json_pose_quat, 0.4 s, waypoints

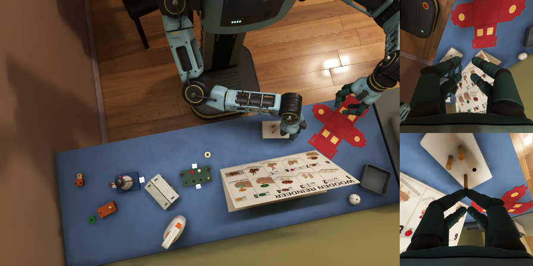R 484 125 821, 25 28 -93, -70 71 3, 0, tips 19 -7 131, 19 6 132, -19 9 131, -19 -7 131. L 450 267 968, 16 -22 -96, 86 51 3, 17, tips 18 17 131, 19 -16 131, -19 -17 131, -19 16 131. Base. Camera 607 -270 1869, -18 4 -98, 20 98 0
{"right": {"position": [0.484, 0.125, 0.821], "rotation": [0.172, -0.368, 0.910, 0.086], "gripper": 0.000, "thumb": [0.019, -0.007, 0.131], "index": [0.019, 0.006, 0.132], "middle": [-0.019, 0.009, 0.131], "ring": [-0.019, -0.007, 0.131]}, "left": {"position": [0.450, 0.267, 0.968], "rotation": [0.126, 0.489, 0.861, -0.057], "gripper": 0.017, "thumb": [0.018, 0.017, 0.131], "index": [0.019, -0.016, 0.131], "middle": [-0.019, -0.017, 0.131], "ring": [-0.019, 0.016, 0.131]}, "base": [0.000, 0.000, 0.000]}

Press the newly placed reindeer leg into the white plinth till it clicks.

{"right": {"position": [0.483, 0.125, 0.811], "rotation": [0.171, -0.369, 0.910, 0.083], "thumb": [0.019, 0.000, 0.129], "index": [0.019, -0.004, 0.128], "middle": [-0.019, 0.001, 0.128], "ring": [-0.019, 0.001, 0.128]}, "left": {"rotation": [0.129, 0.484, 0.864, -0.057], "ring": [-0.019, 0.017, 0.131]}}
